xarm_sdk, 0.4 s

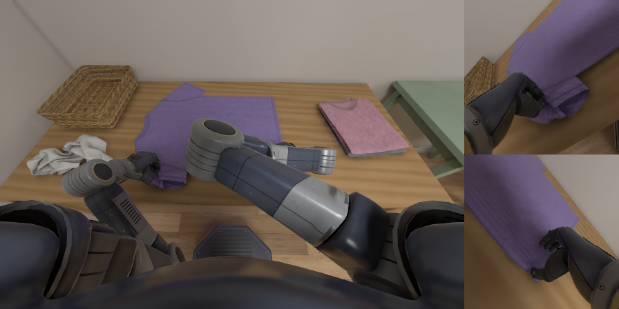R 414 -179 825, 3 1 -100, 94 34 3, 56, tips 15 12 124, 21 82 125, 4 82 125, -13 82 122, -27 84 109. L 347 280 866, 0 0 -100, -99 11 0, 0, tips 13 -45 121, 17 -56 125, 4 -54 124, -12 -51 122, -28 -53 110. Base. Head 0 58. Camera 101 1 1386, 53 0 -85, 0 -100 0
right.set_servo_cartesian([413.5, -179.1, 825.0, 178.2, -0.1, 109.9])
right.set_gripper_position(492)
right.move_thumb(15.1, 11.6, 124.2)
right.move_index(20.7, 82.3, 125.4)
right.move_middle(3.8, 82.0, 125.3)
right.move_ring(-12.7, 82.2, 121.9)
right.move_little(-27.2, 84.2, 109.1)
left.set_servo_cartesian([347.1, 280.1, 866.1, -179.9, -0.2, -96.6])
left.set_gripper_position(0)
left.move_thumb(12.5, -44.9, 121.4)
left.move_index(17.4, -56.5, 124.7)
left.move_middle(3.6, -53.7, 123.9)
left.move_ring(-12.2, -50.8, 121.7)
left.move_little(-28.0, -52.7, 109.5)
base.move(0.0, 0.0, 0.0)
head.move(0.1, 58.0)

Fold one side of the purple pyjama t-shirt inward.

right.set_servo_cartesian([415.2, -179.3, 819.5, 178.1, 0.0, 109.3])
right.set_gripper_position(491)
right.move_thumb(15.2, 11.7, 124.2)
right.move_middle(4.3, 82.1, 124.8)
right.move_ring(-13.0, 82.6, 121.7)
right.move_little(-27.1, 84.2, 109.1)
left.move_thumb(19.1, -71.7, 106.5)
left.move_index(19.2, -37.8, 116.5)
left.move_middle(4.7, -46.8, 120.6)
left.move_ring(-12.2, -50.7, 121.7)
left.move_little(-27.9, -52.6, 109.5)
base.move(-0.1, 0.1, 0.0)
